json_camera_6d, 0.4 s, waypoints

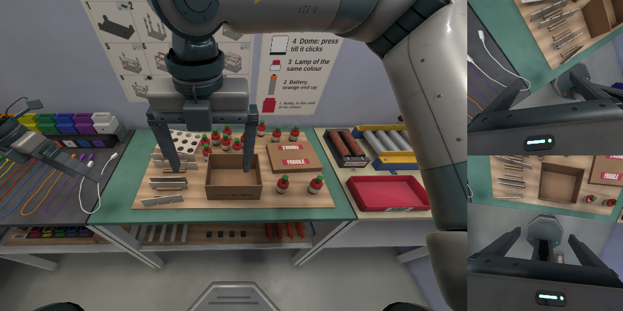R -45 18 357, 0 67 74, 100 0 0, 128. L -447 57 533, 33 59 74, 89 7 -45, 128. Base. Head 0 48. Camera 613, 0 -67 -74
{"right": {"position": [-0.045, 0.018, 0.357], "rotation": [0.000, -0.741, 0.671, 1.000, 0.000, 0.001], "gripper": 0.128}, "left": {"position": [-0.447, 0.057, 0.533], "rotation": [0.316, -0.804, 0.504, 0.890, 0.067, -0.451], "gripper": 0.128}, "base": [0.000, 0.000, 0.000], "head": [0.000, 0.833]}

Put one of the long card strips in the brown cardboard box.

{"right": {"position": [-0.045, 0.018, 0.357], "rotation": [0.000, -0.741, 0.671, 1.000, 0.001, 0.001], "gripper": 0.128}, "left": {"position": [-0.356, 0.017, 0.625], "rotation": [0.727, -0.643, 0.241, 0.591, 0.408, -0.696], "gripper": 0.128}, "base": [0.000, 0.000, 0.000], "head": [0.000, 0.833]}
